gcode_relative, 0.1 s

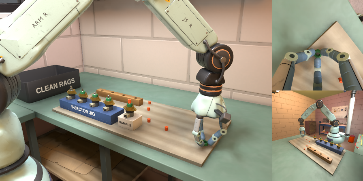R 470 -221 37, -1 1 -100, -52 85 1, 16, tips 0 -15 147, 14 8 147, -14 8 147. Base. Camera -40 -561 398, 57 76 -33, 79 -61 -2

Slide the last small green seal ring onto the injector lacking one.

G91 G1 X-2.2 Y7.9 Z18.8 A0.0 B0.0 C0.0 S0.6
